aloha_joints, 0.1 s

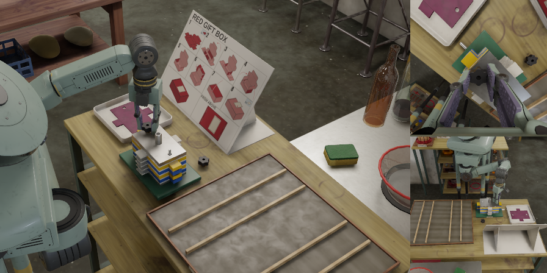R joints -105 110 67 100 65 108 -66, 508 344 132, 0 0 -100, 89 -45 0, 31. Torso joints 558. Base. Camera 275 -860 1126, 24 72 -65, 95 -30 3
[-1.840, 1.921, 1.161, 1.748, 1.133, 1.882, -1.155, 0.26, 0.558, 0.000, 0.000, 0.000]

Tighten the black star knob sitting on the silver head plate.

[-1.836, 1.910, 1.153, 1.749, 1.141, 1.892, -0.680, 0.21, 0.558, 0.000, 0.000, 0.000]
